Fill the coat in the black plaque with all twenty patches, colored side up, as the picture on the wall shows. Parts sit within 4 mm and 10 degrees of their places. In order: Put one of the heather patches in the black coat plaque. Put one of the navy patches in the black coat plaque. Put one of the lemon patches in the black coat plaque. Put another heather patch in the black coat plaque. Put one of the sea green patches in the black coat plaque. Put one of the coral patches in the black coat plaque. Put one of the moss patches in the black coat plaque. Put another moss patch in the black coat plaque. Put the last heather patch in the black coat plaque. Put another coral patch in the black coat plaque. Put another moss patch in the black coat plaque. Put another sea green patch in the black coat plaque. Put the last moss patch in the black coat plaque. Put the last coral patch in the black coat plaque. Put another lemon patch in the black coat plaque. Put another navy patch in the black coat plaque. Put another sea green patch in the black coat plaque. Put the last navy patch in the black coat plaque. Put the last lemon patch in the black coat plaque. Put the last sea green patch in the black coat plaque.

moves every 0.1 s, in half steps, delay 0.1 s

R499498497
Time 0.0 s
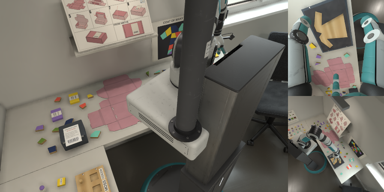C543 R582660492500600500428500430158t500410647i585472647m553573647r447573647l415472647e557515438

R493496502500504500500t500504500i496501500m498497500r502497500l504501500
R483492507500510500500t500507500i493502500m496494500r504494500l507502500
R463486515500522500500t500510500i491503500m494492500r506492500l509503500
R443478526500534500500t500510500i490503500m494492500r506492500l510503500
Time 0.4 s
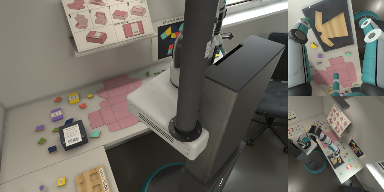C543 R578659494500600500423500437150t500417647i579474647m549567647r451567647l421474647e555514438

R422470538500548500500t500509500i490503500m494491500r506491500l510503500
R407464546500560500500t500506500i490504500m494491500r506491500l510504500
R397462551500564500500t500505500i490504500m494491500r506491500l510504500
R395462552500566500500t500505500i490504500m493491500r507491500l510504500
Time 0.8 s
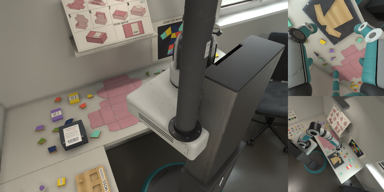C543 R559652504501600500404500473126t500427647i567478647m541556647r459556647l433478647e545512439

R405464545502560501500t500507500i490503500m493491500r507491500l510503500
R423468538501552503500t500508500i489503500m493491500r507491500l511503500
R443476526501538503500t500508500i489503500m493491500r507491500l511503500
R465486516499524502500t500508500i489503500m493491500r507491500l511503500
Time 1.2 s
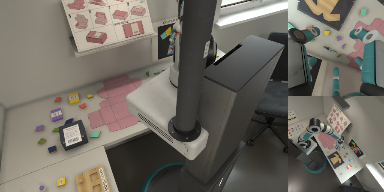C543 R542645512500600500401500511103t500436647i554482647m533546647r467546647l446482647e538512439

R483492507500512500500t500509500i489504500m493491500r507491500l511504500
Rt500509500i489504500m493490500r507490500l511504500
R501498498t500509500i489504500m493490500r507490500l511504500
Rt500509500i488504500m493490500r507490500l512504500
